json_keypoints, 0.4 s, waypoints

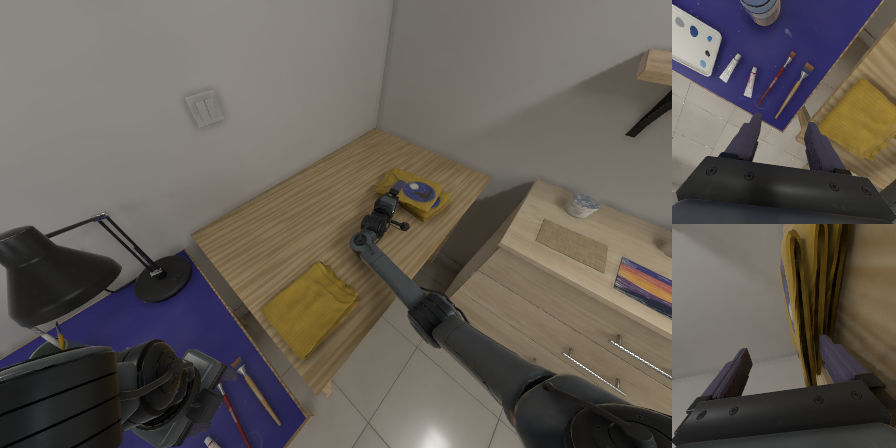R 665 -569 83, 44 -90 -7, -3 7 -100, 94. L 347 130 188, 0 0 -100, 63 -78 0, 60. Base. Head -30 50. Camera 227 -39 671, 56 -32 -77, -50 -87 0
{"right": {"points": [612.3, -461.2, 91.2, 666.7, -572.4, 139.4, 663.3, -564.9, 25.7]}, "left": {"points": [347.0, 130.5, 308.1, 372.4, 99.3, 188.1, 322.0, 161.6, 188.0]}, "base": [0.0, 0.0, 0.000], "head": [-0.524, 0.871]}

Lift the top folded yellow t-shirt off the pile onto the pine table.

{"right": {"points": [613.4, -465.6, 91.4, 667.9, -576.8, 139.5, 664.5, -569.3, 25.8]}, "left": {"points": [347.0, 130.5, 308.1, 372.3, 99.3, 188.1, 321.9, 161.6, 188.1]}, "base": [-0.1, 0.0, 0.000]}
